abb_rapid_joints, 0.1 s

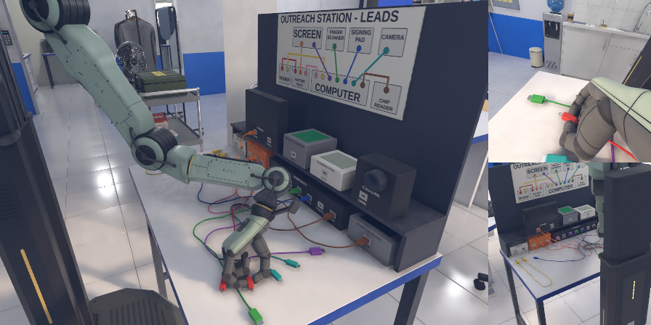R joints 37 26 60 -41 -104 151, 389 -445 -3, -2 -45 -89, -100 5 0, 2, tips 23 41 127, 24 72 129, 8 52 86, -14 48 77. Torso joints 691. Camera 172 -937 566, 35 84 -42, 92 -39 -1
MoveAbsJ [37.0,25.6,60.1,-41.0,-103.8,151.2], vmax, fine, tool0;
g_MoveTo 2.4;
Set_thumb [22.9,40.5,127.0];
Set_index [24.4,72.0,129.2];
Set_middle [8.2,52.1,86.2];
Set_ring [-13.5,48.3,76.7];
Set_torso [691.3];

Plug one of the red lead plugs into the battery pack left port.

MoveAbsJ [36.8,25.4,60.4,-40.9,-104.0,151.2], vmax, fine, tool0;
g_MoveTo 1.4;
Set_thumb [22.3,39.9,128.1];
Set_index [24.0,72.0,129.7];
Set_middle [8.2,52.1,82.3];
Set_ring [-13.5,48.3,73.3];
